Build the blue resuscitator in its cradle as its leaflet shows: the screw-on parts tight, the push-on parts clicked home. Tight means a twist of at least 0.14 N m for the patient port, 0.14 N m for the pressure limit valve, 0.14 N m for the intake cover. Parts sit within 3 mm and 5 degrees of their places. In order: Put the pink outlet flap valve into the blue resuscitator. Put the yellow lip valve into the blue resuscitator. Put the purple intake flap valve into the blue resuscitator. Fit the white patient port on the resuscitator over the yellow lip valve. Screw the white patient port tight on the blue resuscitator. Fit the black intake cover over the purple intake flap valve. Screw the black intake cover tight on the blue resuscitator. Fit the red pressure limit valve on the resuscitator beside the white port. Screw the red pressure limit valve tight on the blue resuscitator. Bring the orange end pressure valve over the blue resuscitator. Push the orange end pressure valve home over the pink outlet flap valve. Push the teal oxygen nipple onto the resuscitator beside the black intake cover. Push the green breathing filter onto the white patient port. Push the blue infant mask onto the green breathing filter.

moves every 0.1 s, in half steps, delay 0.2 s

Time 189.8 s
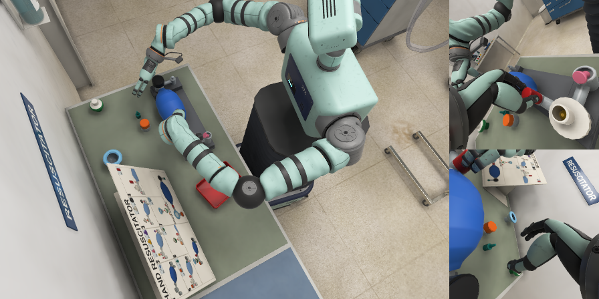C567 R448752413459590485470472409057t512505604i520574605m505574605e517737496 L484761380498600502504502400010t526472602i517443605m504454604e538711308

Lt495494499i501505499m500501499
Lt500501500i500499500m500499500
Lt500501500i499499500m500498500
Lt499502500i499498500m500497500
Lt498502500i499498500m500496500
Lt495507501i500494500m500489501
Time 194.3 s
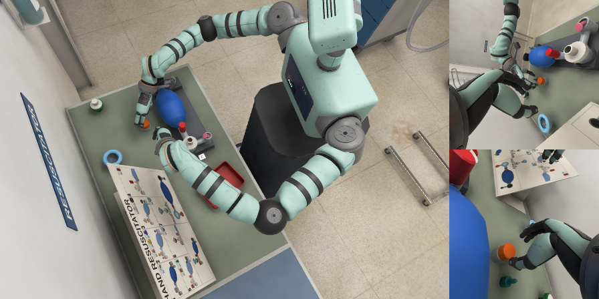C567 R450769390486599492471488405045t513511604i520569605m505568605e507739474 L468738351457590502508506400035t513485604i520437605m506436606e549705290

R502530501506500489500
R503528499
R502524501
R502514501500500500500
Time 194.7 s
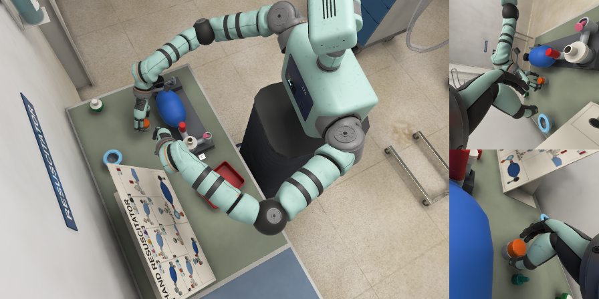C567 R450775390499600500471500404045t513511604i520569605m505568605e504737467 L469738351456590502508506400035t513485604i520437605m506436606e549705290

hold
hold
hold
R506496502500502500500t500505500i500495500m500495500 L508498496
R508496503500504500500 L513498492
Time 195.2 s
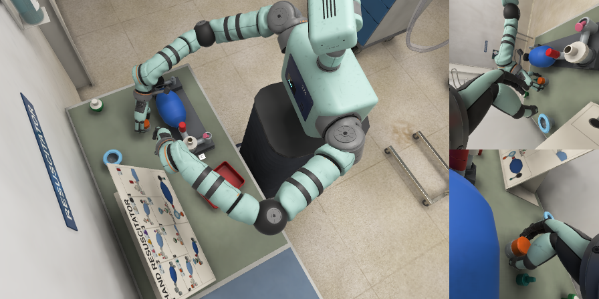C567 R450778390500600500471500404045t513511604i520569605m505568605e505738466 L469738351456590502508506400035t513485604i520437605m506436606e549705290

Ri500495500m500495500 L517496487500498500500
Rt500504500i500495500m500495500 L517496487500496500500
Rt500503500i500494500m500495500 L518498485500496500500
Rt500503500i500494500m500495500 L521498484500496500500
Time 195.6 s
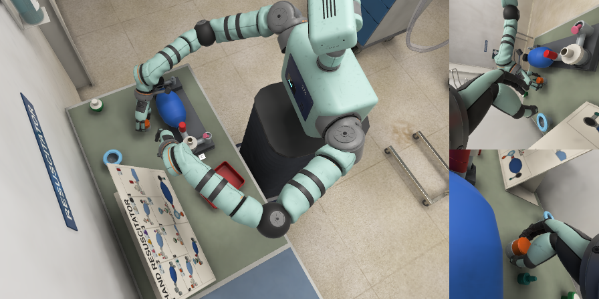C567 R451778391500600500469500405035t513515604i520563605m505563605e505738467 L471738349456590501510506401035t513485604i520437605m506436606e552704287

Rt500499500i500494500m500500501 L523498483500496500500
R502494501t500502500i500498500m500499500 L523498483501496498500
R502482501t501509499i499497499m500497499 L523498483501496498500
R504466499499500502500t501516497i499495498m500493497 L521498484500496500500
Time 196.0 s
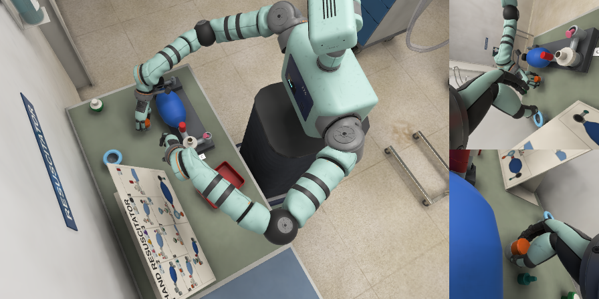C567 R451778390500600500469500405032t513515604i521558606m505560606e505738467 L475738346456590500512506401035t513485604i520437605m506436606e555704284

R509458499496498511500t501512498i499495498m500495498 L521498484500496500500
R515454499491494520500t501512498i499493499m500494499 L521498484503496499500
R531438496485488529500i499493499m500494499 L519498488503496499500
R548424492481482536500t501513497e521514542 L517496487500496500500
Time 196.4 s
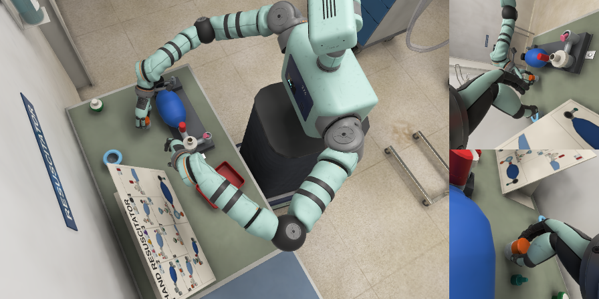C567 R451772390494600497470496405029t513517604i520559605m505559605e505737469 L479738342457590499516506401035t513485604i520437605m506436606e560704280

R567418486483476534500t501514497i499492498m500493498e518510534 L517496487500496500500
R581418480489472526500t501516496m500492497e508498524 L517498487500496500500
R596430475495470515500t501517496i499491498 L517498489
R604446471501470504500 L514498490500498500500
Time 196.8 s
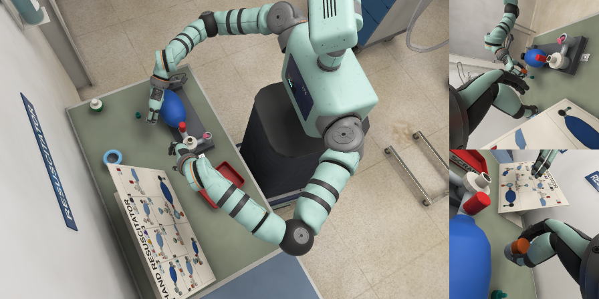C567 R462755387471594483488479403029t513518604i520558606m506559606e508738478 L483738339457590498519507402035t513485604i520437605m506436606e565703277

R611466470506470496500 L512498490
R615484471510472489500 L512498490500498500500
R608502473516476480500 L513498492501498498500
R597514473522480474500 L513496494501498498500
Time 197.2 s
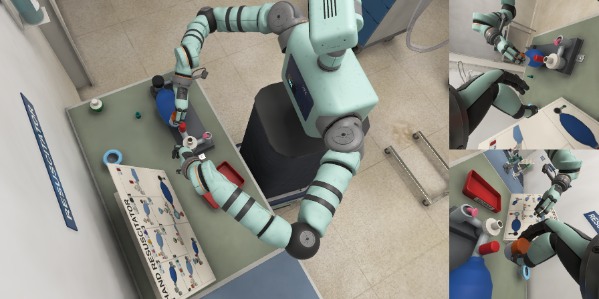C567 R488745380474594479512481402028t513518604i521558606m506559605e506734479 L486739336457590498520507402035t513485604i520437605m506436606e569703275

R578520477525486473500 L511498493500498500500
R557524482524490475500 L509498493
R538526490519494481500e491500465 L508496494
R523524495513496488500 L508496496500498500500
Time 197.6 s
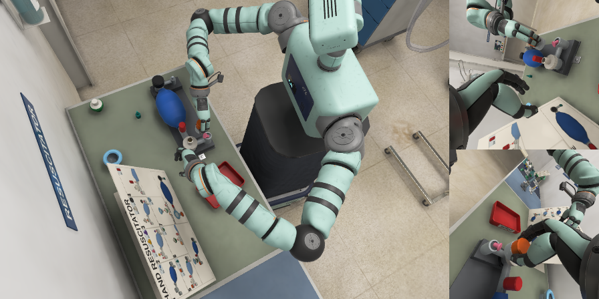C567 R505749376492599491520493402028t513518604i521558606m506559605e502730472 L488739334458591497522507403035t513485604i520437605m506436606e570702274

R511512500506498494500
R504502501
hold
hold
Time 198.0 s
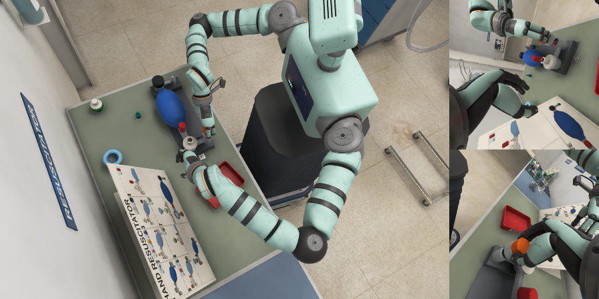C567 R509754375499600500522500403028t513518604i521558606m506559605e501730467 L489739333458591497523507403035t513485604i520437605m506436606e572702273

R502496501
hold
hold
L501496504
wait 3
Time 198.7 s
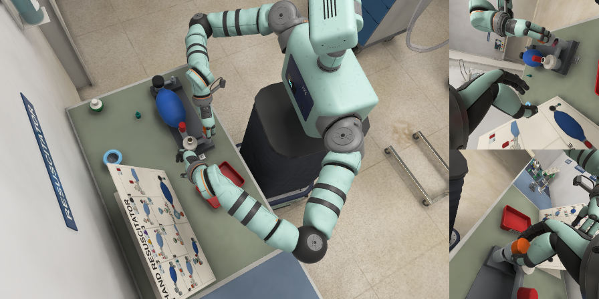C567 R509754375500600500522500403028t513518604i521558606m506559605e501730467 L489739334458591497523507403035t513485604i520437605m506436606e572702273

R502506501
R504516501
R504520501497500501500
R504518501
R501516503
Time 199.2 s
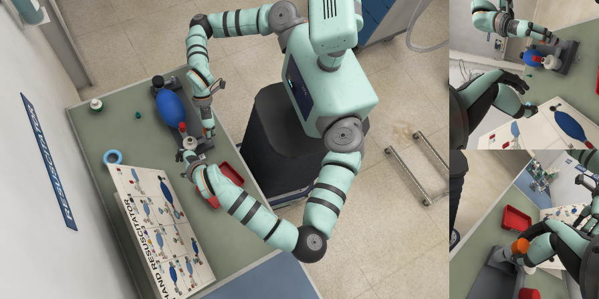C567 R509757375500600499522500403028t513518604i521558606m506559605e502733468 L489739334458591497523507403035t513485604i520437605m506436606e572702273

R501514503
R501514503
R501520503
R499520502
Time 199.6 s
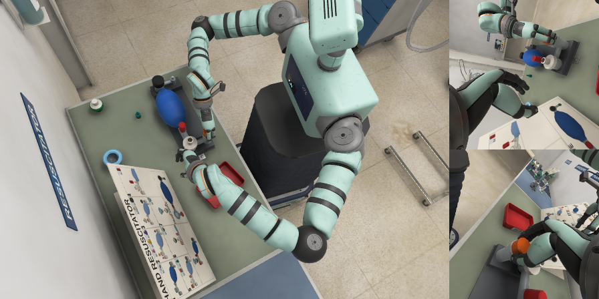C567 R509759375499600498522498403028t513518604i521558606m506559605e503734468 L489738334458590497523507403035t513485604i520437605m506436606e572702273

hold
hold
hold
hold
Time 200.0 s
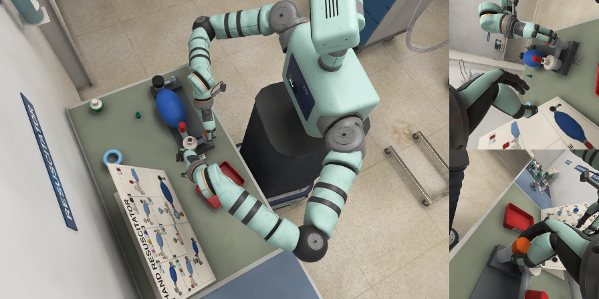C567 R510760375499600498522498403028t513518604i521558605m506559605e503735468 L489738334458590497523507403035t513485604i520437605m506436606e571702273

Rt501513497i499493498m499494498
Rt500508499i499496499m500496500
Rt500507499m500497500
hold
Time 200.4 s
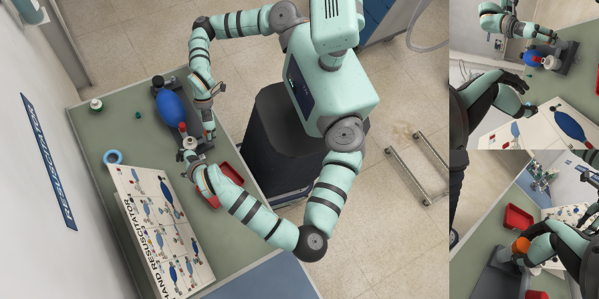C567 R510760375499600498522498403029t513517604i521557605m505558604e503735468 L489738334458590497523507403035t513485604i520437605m506436606e571702273

R497516503
R499518502
R501514503t501510499i499493499m500496499
R503512503t501512499m500495499
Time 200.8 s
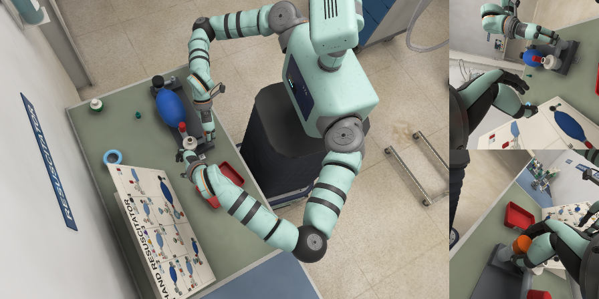C567 R509762375499600498522499403031t513516604i521559605m506559605e504736468 L489739334458591497523507403035t513485604i520437605m506436606e571702273

R503514503
R501514503t502514498i499492499
R501514503t503515497i498492498m499494498
R501514504t503516497i498491498
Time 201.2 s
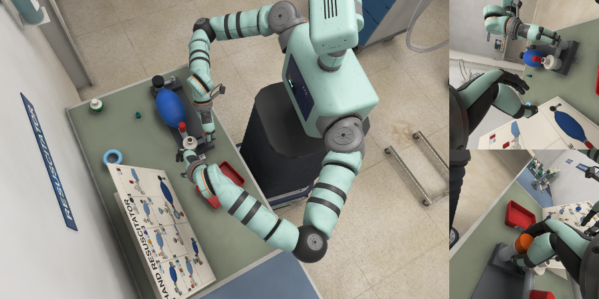C567 R509763375499600498522499403031t512516605i521559606m506559605e504737468 L489738334458590497523507403035t513485604i520437605m506436606e572702273

Rt503518496m500493498
hold
hold
R502506501i499490497
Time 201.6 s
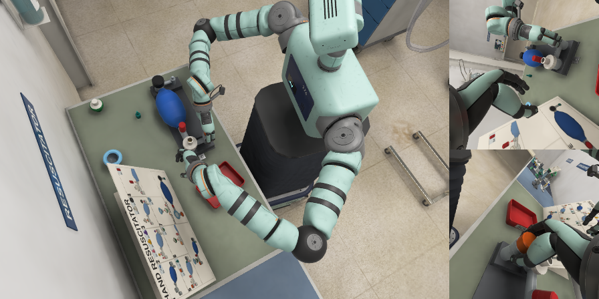C567 R509765375499600498522499403030t513516605i520559606m505559604e505737469 L489739334458591497523507403035t513485604i520437605m506436606e571702273

R502508501
R501508503
R501510503
hold
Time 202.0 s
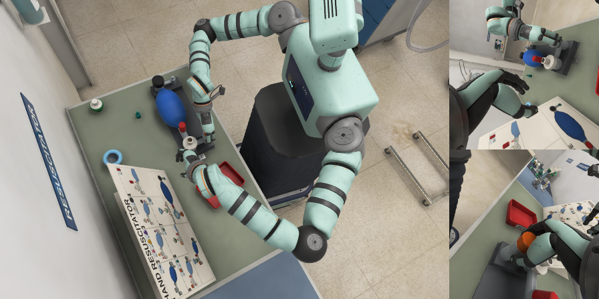C567 R509765375499600498522499403030t513516605i520558605m505559604e505738468 L489738334458590497523507403035t513485604i520437605m506436606e572702273

hold
hold
R501508503
R501510503
R501512503
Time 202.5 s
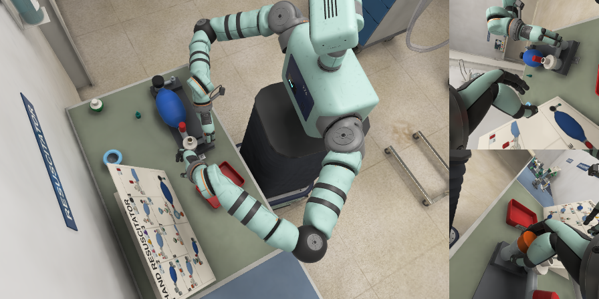C567 R509765375499600498522499403030t513516605i521558605m505559604e505738468 L489738334458591497523507403035t513485604i520437605m506436606e572702273

hold
hold
hold
hold
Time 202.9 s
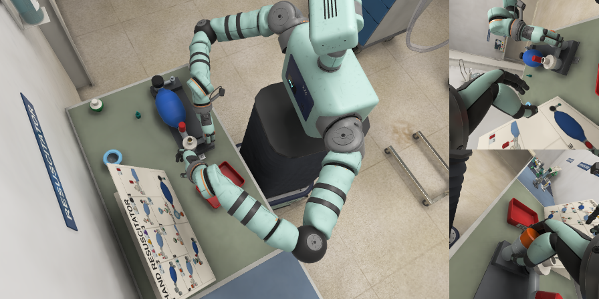C567 R509767375499600499522499403027t514518604i520557605m506557604e505739468 L489739334458591497523507403035t513485604i520437605m506436606e572702273

R501502503
R501504503
R501506503
hold
hold
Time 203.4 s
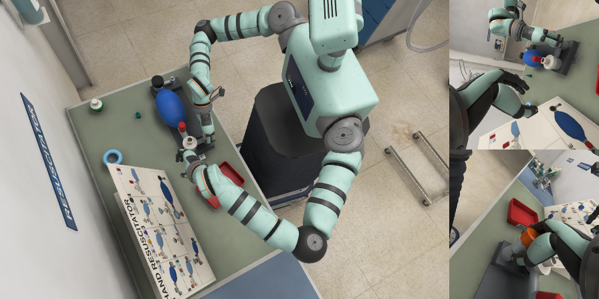C567 R509767375499600498522499403027t514518604i520557604m506557604e505739468 L489738334458590497523507403035t513485604i520437605m506436606e572702273

R501506504500502500500t501512497i499494499m500496499
R501508504500504500500t500504500i500498500m500499500
R501508503t500499500i500501500m500501500
Rt500498500i500501500m500501500
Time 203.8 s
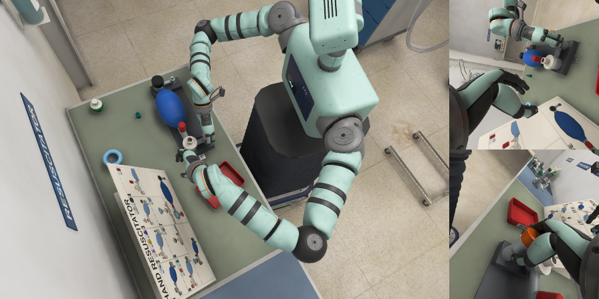C567 R509767375499600498521498402027t513518604i520557604m506557604e506739469 L489738334458591497523507403035t513485604i520437605m506436606e572702273

Ri500503500m500503500
R501494503t500497500i500503500m500503500
R502482501t500494500i500507500m500507500
R502466501t500493500i500509500m500509500
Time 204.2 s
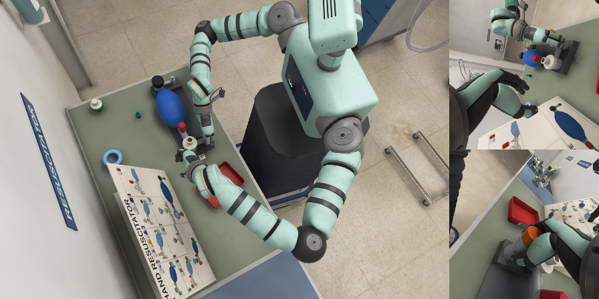C567 R509769375499600499521499402030t513516604i520559605m506559604e506740469 L488739334458591497523507403035t513485604i520437605m506436606e572702273

R504450501i500509501m500508501e487476493
R502442501
R501446503
R501454503m500501500
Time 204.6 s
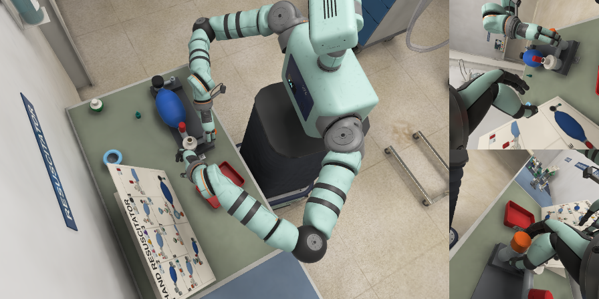C567 R509760375499600498521499402046t513510604i521568605m506568605e504736468 L489738334458591497523507403035t513485604i520437605m506436606e572702273

R502472501m500501500
hold
hold
hold
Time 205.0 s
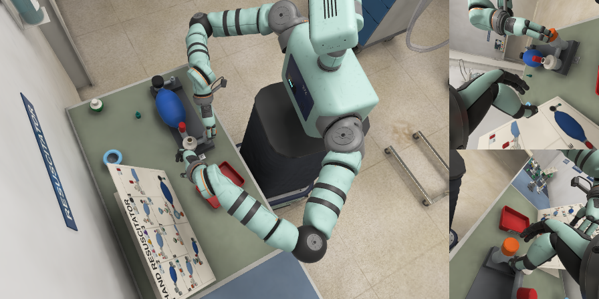C567 R509753375499600498521499402048t513509604i521570606m506569605e501730468 L489738334458591497523507403035t513485604i520437605m506436606e572702273

hold
R510496501502506513500
R516496502502510524500
R521496501501510528500
R521496501500510530500
R519500500500510530500
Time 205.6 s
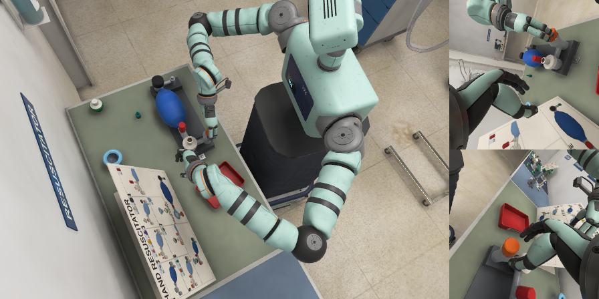C567 R510753375490600500517501401048t513509604i521570606m506570605e501729467 L488738334458591497523507403035t513485604i520437605m506436606e572702273

R516504502501510526500
R508516503501508520500
R497526501499506515500
R495526502e511530504
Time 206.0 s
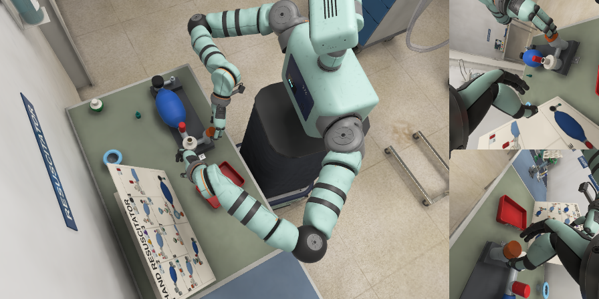C567 R514753375469595502508504400048t513509604i520570606m506570605e500728464 L489738334458591497523507403035t513485604i520437605m506436606e572702273

R494520504e511524506
R497508503
hold
R502498501
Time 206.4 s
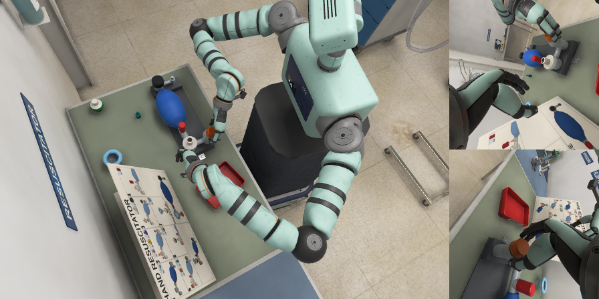C567 R512759375463593502505504400048t513509604i520570606m506570605e502733464 L489738334458591497523507403035t513485604i520437605m506436606e572702273

hold
Rt500504500i499497500m500497500
Rt500506500i499495500m500495500
hold
Rt500505500i500495500m500495500
Rt500504500i500495500m500495500
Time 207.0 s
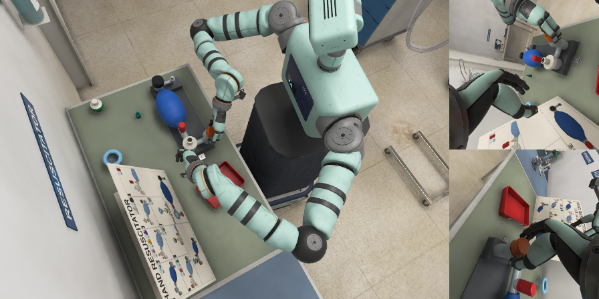C567 R512759375463593502505504400042t513512604i520566606m506566605e502733464 L489739334458591497523507403035t513485604i520437605m506436606e572702273

Rt500504500i500495500m500495500
Ri500494500m500495500
Rt499500500i500494500m500495500
Rt500502500i500498500m500499500
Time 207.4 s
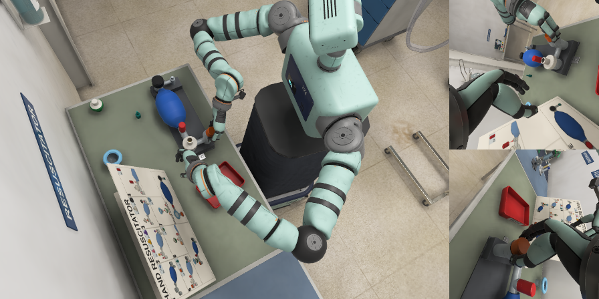C567 R512759375463593502505504400033t513516604i520562606m506562605e502733464 L489738334458591497523507403035t513485604i520437605m506436606e572702273

Rt500510499i500497499m500497499
Rt501517497i499495498m499495498
Rt501517496i499493498m499494497
Rt502518496i499490498m499491497
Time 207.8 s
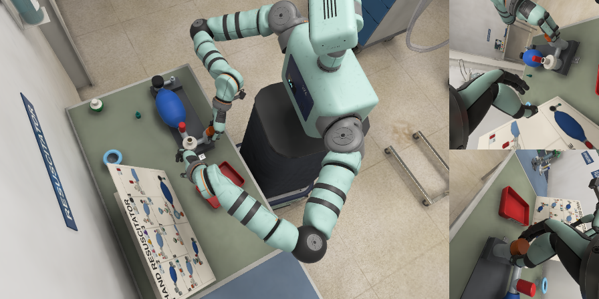C567 R512759375463593502506504400031t513516605i520559606m506559606e502733464 L489738334458591497523507403035t513485604i520437605m506436606e572702273

R501492503501498498500
R499488502500498494500t501516496
R497484503501498485500
R493480502499496478500
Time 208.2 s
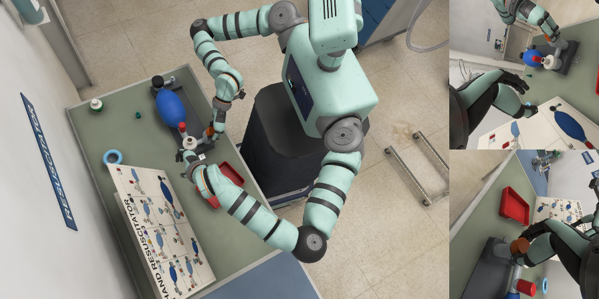C567 R512759375464593502506505400028t513518604i520559606m505559605e502733464 L489739334458591497523507403035t513485604i520437605m506436606e572702273

R491480501498496476500
R490480503499496472500
R490484503499494472500
R490488503499494474500
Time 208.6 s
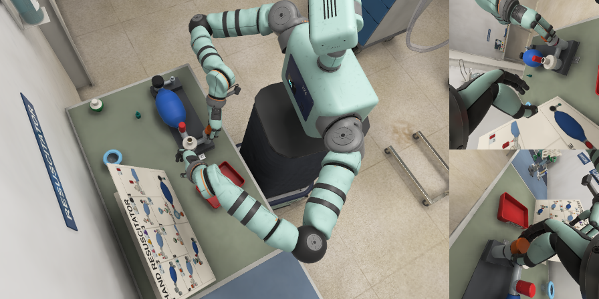C567 R511756375477597501509503400028t513518604i520559606m505559605e501730466 L489739334458591497523507403035t513485604i520437605m506436606e572702273

R493492502499496478500
R496496501499498485500
R499496502
hold
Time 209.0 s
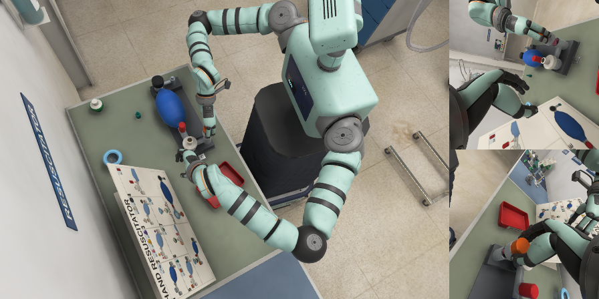C567 R509754375497600501513501401028t513518604i520559606m505559605e500728468 L489739334458591497523507403035t513485604i520437605m506436606e572702273

hold
hold
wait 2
R501500503
hold
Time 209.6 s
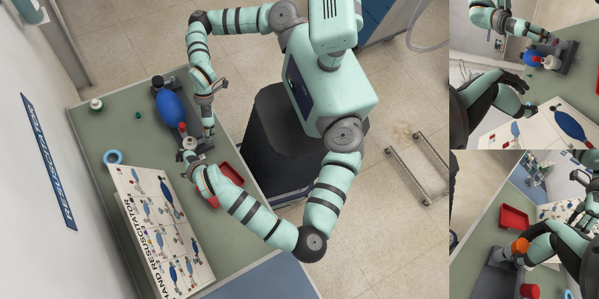C567 R509754375500600500514500401028t513518604i520559606m505559605e500728468 L489738334458591497523507403035t513485604i520437605m506436606e572702273

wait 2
Lt500501500i500499500m500501499
Lt500506501i499492501m499508496
Lt500515501i496483501m499519483
Lt500522500i494478499m499525467
Lt500521498i494482497m500519462
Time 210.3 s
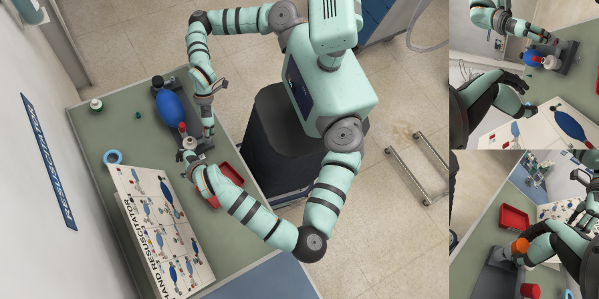C567 R509754375500600500514500401028t513518604i520559606m505559605e501728469 L489739334458591497523507403036t513486604i520435605m505438604e572702273

Rt500517496m501493498 Lm501509476
hold
Lm501500496
Lm500500497
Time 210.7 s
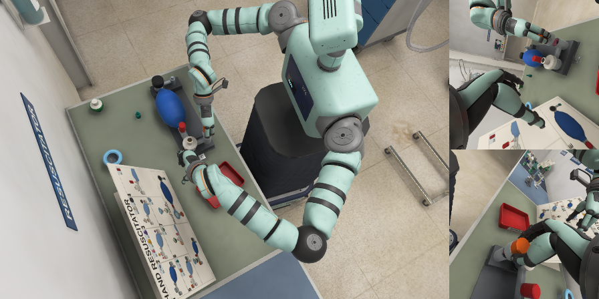C567 R509754375500600500514500401028t513518604i520559606m505559605e501728469 L489738334458591497523507403058t513508604i514413604m505463567e572702273

hold
Lt500497501i499501501
R501486504497500503500 L507508517497498503500t500490501i499513502
R497468509494502506500t502517496 L515524541493492508500t500489501i499518502
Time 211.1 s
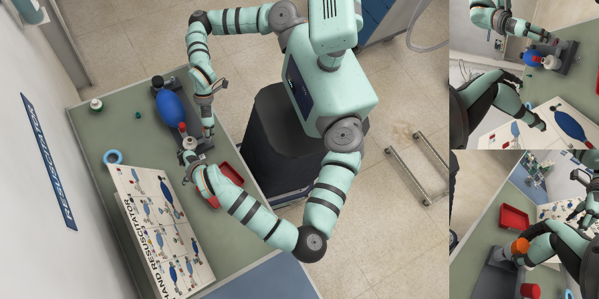C567 R509754375500600500514500401028t512518604i520559606m506559605e501728469 L489739334458591497523507403060t513510603i513411604m505464563e572702273

R485462524489506513500 L528536565488486517500t500488500i500515501
R469466544482512521500e520508558 L541540582484482522500t500489500i500510500
R456470557479516524500 L552540593482480527500t500488500i500511500
R451472561481518523500 L556534594482478534500t500496500i500503500
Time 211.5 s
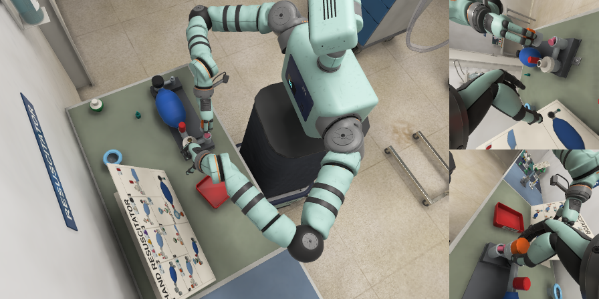C567 R506748379492599494511494401028t513518604i520559606m506559605e501726472 L492745343451586487529502404040t513498604i512428606m505464563e570703274

R449474558485520518500 L555526590485478535500t500494500i501505500m500500499
R454476552488518515500 L551522582486482533500t500499500i500503500
R459480543490516511500 L547518570485486529500t500496500i500504500
R463482538492512510500 L544516560487488523500t500496500
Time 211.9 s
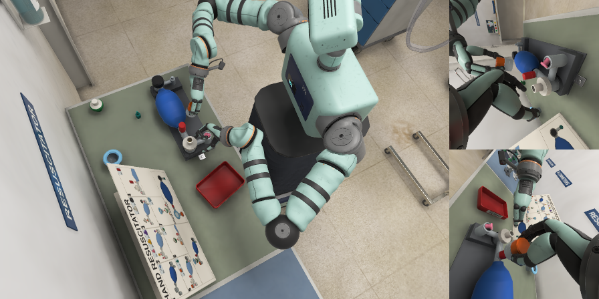C567 R494742391475595483499482402029t513518604i520559606m506559605e508728489 L504752363436570468544499410028t513490605i513434606m505464562e560718282

R468484531493510508500 L537516551491490518500t500496500m500500501
R474488525494508506500t503517496 L530514541493494514500i500504500
R484492515496504505500e511508510 L521508524495496509500t500492499i501510498m500500499
R494494504e504508499 Lt500498500i500500499m500499500
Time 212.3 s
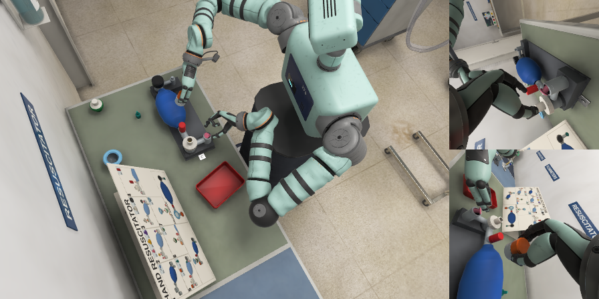C567 R486739399467592479491475404029t513518604i520559606m506559605e513727498 L512756376428556458551500414023t513486605i513437606m505464562e552737300

L503498499i500497500
Lm500500501
hold
Lt500501500
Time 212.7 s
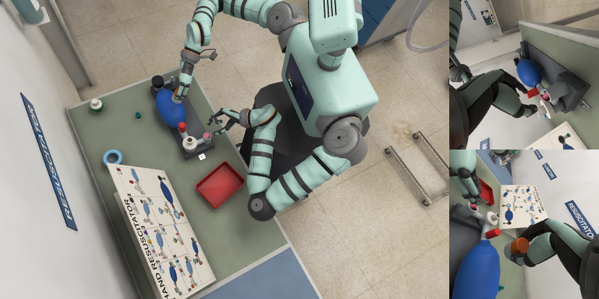C567 R484738400466591478491474404029t514518605i520559606m506559605e515727499 L513757378428553456552500415019t513483604i513439605m505463562e552742305

hold
R503496497
L503498497
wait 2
L501498498
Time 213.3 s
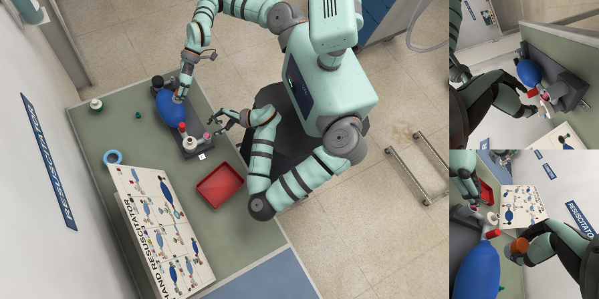C567 R484738400466591478491474404029t514518605i520559606m506559605e515727499 L513757378428553456552500415021t512484604i513438605m505464563e552742305

L496508494500498500500
L491520490499496502500
L487526489499494502500
L489526490
